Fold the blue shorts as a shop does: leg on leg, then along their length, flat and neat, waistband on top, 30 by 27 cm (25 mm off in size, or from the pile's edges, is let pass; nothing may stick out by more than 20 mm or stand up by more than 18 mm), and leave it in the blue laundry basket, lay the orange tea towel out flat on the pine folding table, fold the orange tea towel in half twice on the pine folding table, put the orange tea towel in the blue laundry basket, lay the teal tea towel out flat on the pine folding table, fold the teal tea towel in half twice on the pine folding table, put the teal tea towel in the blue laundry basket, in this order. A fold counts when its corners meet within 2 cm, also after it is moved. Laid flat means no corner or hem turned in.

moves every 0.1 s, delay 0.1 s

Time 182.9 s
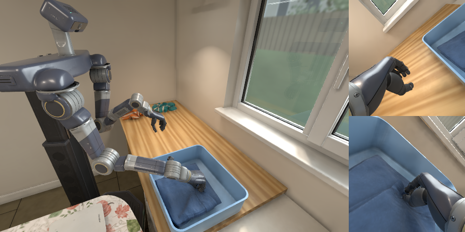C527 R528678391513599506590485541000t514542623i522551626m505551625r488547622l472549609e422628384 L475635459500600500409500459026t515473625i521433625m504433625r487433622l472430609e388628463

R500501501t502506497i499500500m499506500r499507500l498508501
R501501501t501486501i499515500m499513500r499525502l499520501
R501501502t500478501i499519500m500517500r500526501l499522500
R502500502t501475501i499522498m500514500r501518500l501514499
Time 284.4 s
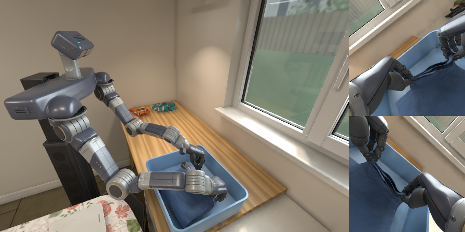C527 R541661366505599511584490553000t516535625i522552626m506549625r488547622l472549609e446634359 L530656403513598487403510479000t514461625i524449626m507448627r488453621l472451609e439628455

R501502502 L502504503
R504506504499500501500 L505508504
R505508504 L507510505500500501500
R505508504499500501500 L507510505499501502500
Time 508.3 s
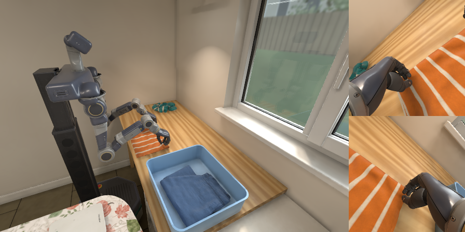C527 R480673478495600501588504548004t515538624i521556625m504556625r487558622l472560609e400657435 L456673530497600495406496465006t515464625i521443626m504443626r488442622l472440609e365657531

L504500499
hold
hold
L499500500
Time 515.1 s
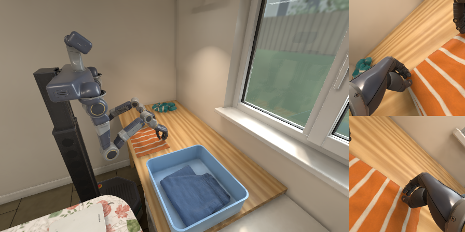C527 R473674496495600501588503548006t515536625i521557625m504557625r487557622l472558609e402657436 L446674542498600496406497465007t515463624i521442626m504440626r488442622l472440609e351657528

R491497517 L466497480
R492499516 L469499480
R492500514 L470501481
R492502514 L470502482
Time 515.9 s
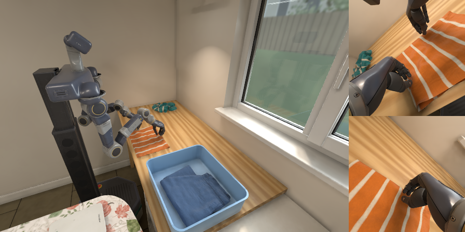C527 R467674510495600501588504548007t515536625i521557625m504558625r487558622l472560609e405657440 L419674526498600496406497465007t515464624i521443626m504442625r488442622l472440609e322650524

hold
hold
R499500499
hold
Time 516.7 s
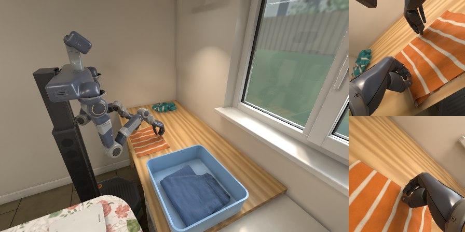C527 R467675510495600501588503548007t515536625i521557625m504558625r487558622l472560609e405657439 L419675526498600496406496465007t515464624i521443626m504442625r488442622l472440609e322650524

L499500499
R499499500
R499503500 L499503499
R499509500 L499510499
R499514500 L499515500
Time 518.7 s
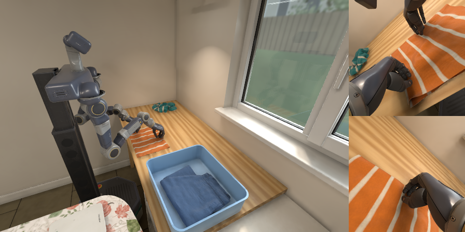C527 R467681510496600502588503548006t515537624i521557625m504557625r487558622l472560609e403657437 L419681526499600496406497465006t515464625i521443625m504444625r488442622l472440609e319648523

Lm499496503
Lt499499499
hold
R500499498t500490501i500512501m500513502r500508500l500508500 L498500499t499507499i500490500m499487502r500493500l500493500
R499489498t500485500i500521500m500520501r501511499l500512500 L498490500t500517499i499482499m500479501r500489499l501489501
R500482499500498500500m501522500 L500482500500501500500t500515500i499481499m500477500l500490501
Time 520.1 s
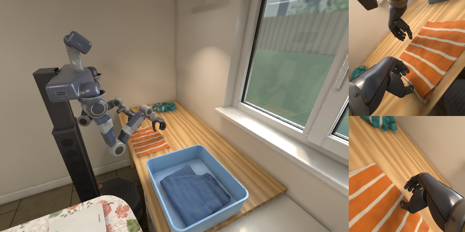C527 R466667516497600500565502576036t514522624i521572625m504573625r487573622l472575609e411656444 L419667528498600497400498500037t514479624i521428625m504428626r487427622l472425609e326652524

R497491522500483499500 L501490505501517500500
R498492526501483500500 L502492506501517499500
R498493529501483500500 L502493508500518499500
R497493530501483499500 L502494509500517499500
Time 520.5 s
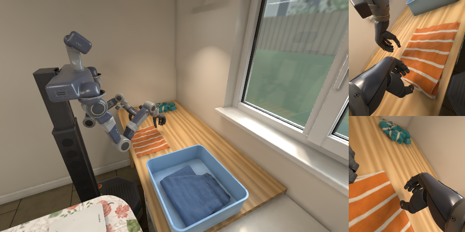C527 R466664527498600500543501590036t514522624i521572625m504573625r487573622l472575609e418652451 L420664531499600498404499527037t514479624i521428625m504428626r487427622l472425609e336655524

R496494532501484499500 L502495508501517499500
R497495534501484499500 L502496508501516500500
R497496534500485499500 L503496509501515500500
R497497533500486499500 L503497509500514499500
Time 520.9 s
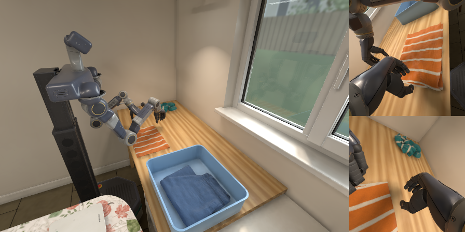C527 R465662542499600499519501598036t514522624i521572625m504573625r487573622l472575609e426646460 L422662535499600500413500550037t514479624i521428625m504428626r487427622l472425609e347657525

R497498532501488499500 L502499508500513500500
R497498530501489500500 L502499507501511500500
R497499527501490500500 L502499506501509500500
R498499518501493499500 L501500505500506500500
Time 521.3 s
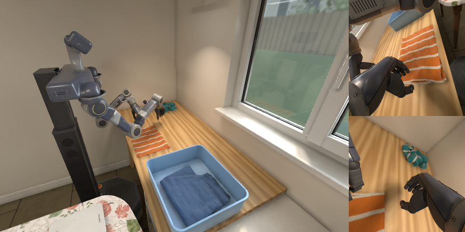C527 R465661556499600499501501600036t514522624i521572625m504573625r487573622l472575609e432639469 L423661538500600500423500564037t514479624i521428625m504428626r487427622l472425609e355657527

R499499507 L500500502500503500500
hold
hold
hold
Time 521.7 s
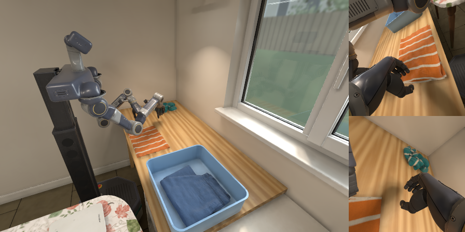C527 R464661558500600500499500600036t514522624i521572625m504573625r487573622l472575609e432638470 L423662539500600500425500566037t514479624i521428625m504428626r487427622l472425609e356657528

hold
L500499499
R500500500
hold
R500499499
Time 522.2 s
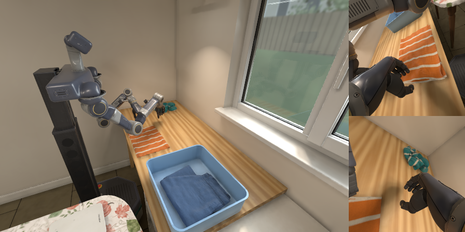C527 R465662558500600500499500600036t514522624i521572625m504573625r487573622l472575609e432638470 L423661539500600500425500566037t514479624i521428625m504428626r487427622l472425609e356657528

hold
L500500499
B499500500
B491496500
B478490500
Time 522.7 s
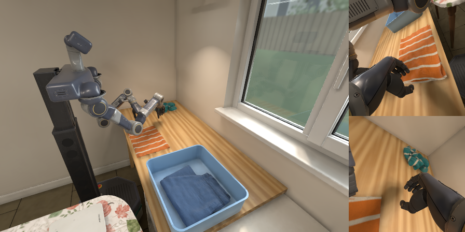C527 R465662558500600500499500600036t514522624i521572625m504573625r487573622l472575609e432638470 L423662539500600500425500566037t514479624i521428625m504428626r487427622l472425609e356657528

B466485501
B461483501
B467485500
B481491500
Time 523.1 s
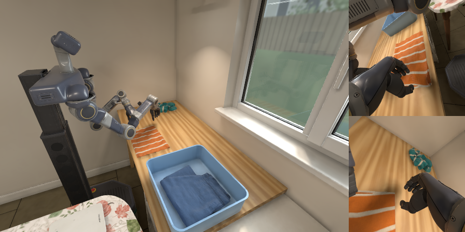C527 R451660544501600501499499600036t514522624i521572625m504573625r487573622l472575609e420638456 L410661524500600501425500566037t514479624i521428625m504428626r487427622l472425609e344657514

hold
hold
hold
hold
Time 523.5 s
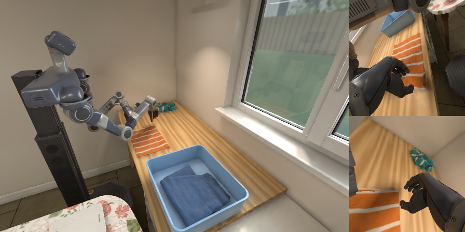C527 R453662545500600500499500600036t514522624i521572625m504573625r487573622l472575609e420638456 L412662526499600500425500566037t514479624i521428625m504428626r487427622l472425609e344657513

hold
hold
hold
hold
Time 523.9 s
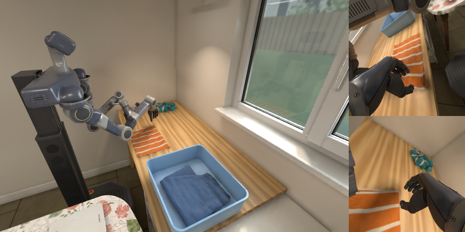C527 R452661544500600500499500600036t514522624i521572625m504573625r487573622l472575609e419638455 L410661524500600500425500566037t514479624i521428625m504428626r488427622l472425609e343657513

hold
hold
R497505499501498500500t501501500r500497500l500497500 L498505498500502499500i500501500m500501500r500503500l500503500
R496511500501496500500t501508499i500496499m500498499 L498511497499504499500t501494499i500504499m500503499
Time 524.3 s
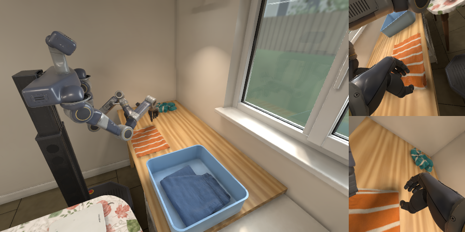C527 R452662544500600501498499600036t515522624i521572625m504573625r488572622l472574609e419638455 L411662524500600500426500567037t514479624i521428625m504428626r488428622l472425609e342657513

R497513501501496500500t501501500i500499500m500499500 L499514497499505499500t501498501i500503500
R497514501502495500500t501509498i500495499m500497499 L500515497499505499500t501496500i500503500
R497514501502495500500t500498501i500499501m500498501 L500514498499504499500t501489498i500506499m500504499
R498513500501496500500t500503500i500499500m500499500 L499514498499504499500t500499500i500501500m501500500
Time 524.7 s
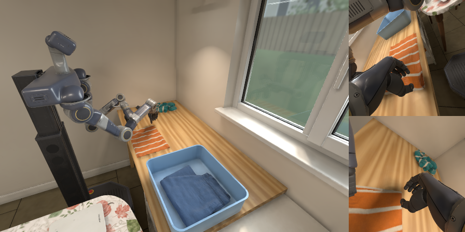C527 R450669545500600502490498600026t516528623i521568625m504570625r488570622l472572609e419639454 L411669524502600498431502572027t516474624i521432625m504431625r488430622l472428609e339657512

R499512500502496500500t499496502i500501501m500499501 L498514498499505499500i500498501m500500501
R499513499502496500500 L499513499499504499500i500496501
R499514499 L500513499500502499500i500498500
R499514499t500499500 L499514499
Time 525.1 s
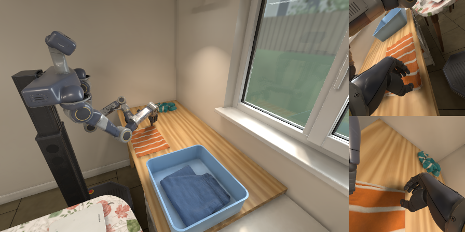C527 R450675545500600504485496599030t515524625i521569626m504569626r488570622l472572609e418640453 L411675523503600497435504576029t515475624i521431626m504431626r488430622l472428609e337657511

R499513499 L499514499
R499513499 L499512499
R499508499 L499508499
hold
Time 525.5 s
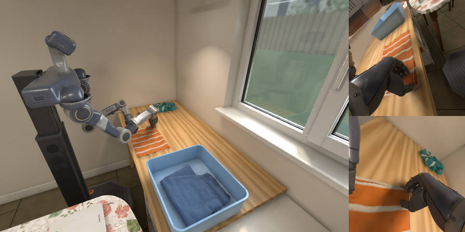C527 R450680545500600504485496599030t515524625i521569626m504569626r488570622l472572609e417641453 L410681523503600497435504576029t515475624i521431625m504431626r488430622l472428609e334657510

hold
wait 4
R499498498
hold
R500499499
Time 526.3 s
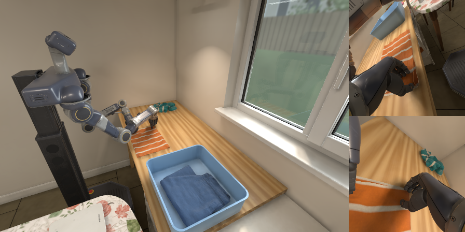C527 R450680545500600504485496599030t515524625i521569626m504569626r488570622l472572609e417641453 L410681523503600497435504576029t515475624i521431625m504431626r488430622l472428609e334657510

hold
hold
R499501499 L500501499
R499502499 L500503499
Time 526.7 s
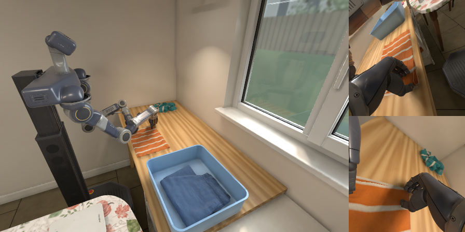C527 R450680545500600504485496599030t515524625i521569626m504569626r488570622l472572609e417641453 L410681523503600497435504576029t515475624i521431625m504431626r488430622l472428609e334657510

L499504499
R499501499 L499504499
R500502499 L499505499
R500502499 Lt500501501
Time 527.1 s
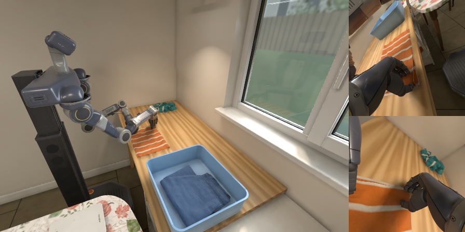C527 R450681545500600504485496599030t515524625i521569626m504569626r488570622l472572609e417641453 L410681523503600497435504576029t515475624i521431625m504431626r488430622l472428609e334657510

R500502500
R500503500 L500504499
R500504499
L499503500t500501500
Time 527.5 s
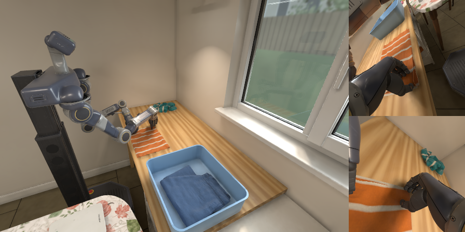C527 R450681545500600504485496599030t515524624i521569626m504569626r488570622l472572609e417641453 L410681523503600498435504576030t515475624i521431625m504431626r488430622l472428609e334657510

Lt501501500
hold
Lt501502501
Rt499500500
Rt499504500i500495500m500495500r500496500l500496500 L500503499t501498501i500504500m500505500r500505500l500504500
R499504498t499505500i500494500m500494500r500495500l500495500 Lt500495500m500506500l500505500
R500504497i500494500m500494500r500495500l500495500 L501504498t500494500i500505500m500506500r500505500l500505500
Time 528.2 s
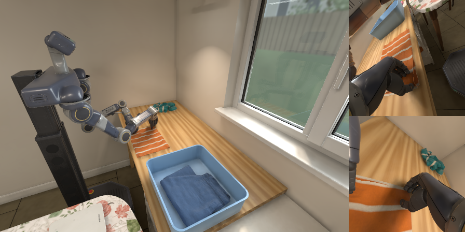C527 R450681545500600504485496599025t515526625i521566626m504565626r488567622l472569609e417641453 L410681523503600498435504576026t515475625i521433625m504435626r488434622l472431609e334657510

R500504496t500505500i500493500m500494500r500495500l500495500 L502504497t500493499i500505500m500506499r500505500l500505500
R500504496t500505500i500494500m500494500r500495500l500495500 L502504497t501497500i500505500m500506500r500505500l500505500
R500504496t500505500i500493500m500494500r500495500l501495500 L502504497t501500500i500505500m500506500r500505500l500505500
R500504495t500505500i500493500m500494500r500495500l501495500 L502503496i500505500m500505500r500506500l500505500
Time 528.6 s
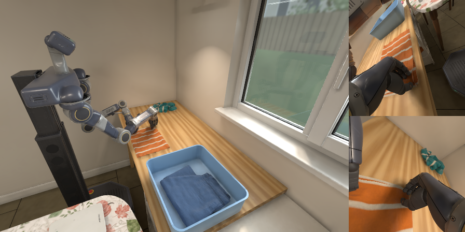C527 R450681544500600505486496599014t515530625i521559626m504559626r488561622l472563609e417642452 L411681522503600498435504576017t514472625i521439625m504442626r488440622l472437609e334657510

R500504495t500506499i500493499m500493499r500495500l500495500 L502504496i500505500m500506500r500506500l500506500
R500504495t500506500i500492499m500493499r500495500l500495500 L502504497i500505500m500506500r500506500l500506500
R500505494i500492498m500493499r500495500l500495500 L502503497i500506500m500506500r500506500l500506500
R500505494t500506500m500494500r500495500l500495500 L502504496i500506500m500506500r500506500l501506500
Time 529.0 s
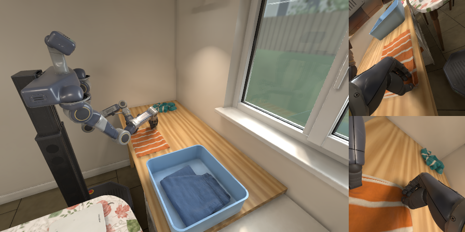C527 R450681543500600505485495599003t515535625i521551626m504553626r487555622l472557609e417642451 L412681521503600498435504576013t514475625i521445626m504449626r487447622l472444609e334657511

Rt500507499m500498499r500495500l500495500 Li500506499r500506500l501506500
R500505496t500507500i500498500r500495500l500495500 L500504498i500507498m500503499l501505500
Rt500508500r500495500l500495500 L500504498t502489498i500504499m501502499
Rt500508499 Lt503477494i499508497m501505497
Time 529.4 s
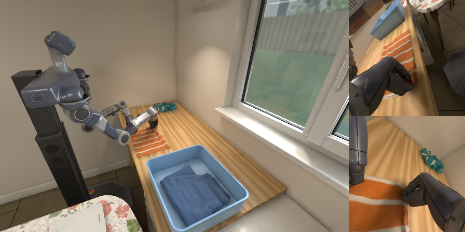C527 R451681542500600505485495599000t515539626i521549625m504552626r487549622l472551609e416643450 L413681521503600498435504576007t514474625i521452625m504453625r487452622l473450610e335657511

Rt500508499i500499500 Lt504468489i499512495m501507496
Rt502515494i499494497m500496498 Lt505470488i498513493m501508495
Rt503525489i498487495m501493497 Li497512494m501508496
R499504499t504535483i497481491m501489495 L499504500t503475489i496507496
